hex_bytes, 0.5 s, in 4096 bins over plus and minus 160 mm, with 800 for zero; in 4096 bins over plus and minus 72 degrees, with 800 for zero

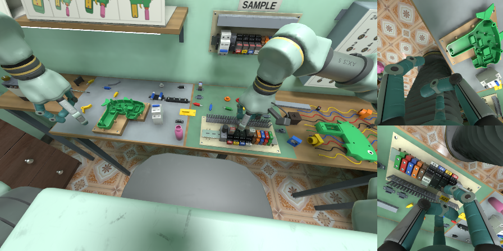R 193 369 273, 1 100 1, -99 0 13, 28, tips 0 26 109, 18 7 150, -19 7 150. L -361 328 273, 0 100 0, 12 0 99, 60, tips 0 -28 106, 38 -22 147, -37 -22 146. Base. Head 7 55. Camera 475, 0 82 58, 100 0 0

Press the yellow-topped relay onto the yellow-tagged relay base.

7FF80292A800800800E7A800800800800800800800800800800800800800800800935800800800800800800800800800800800800800800
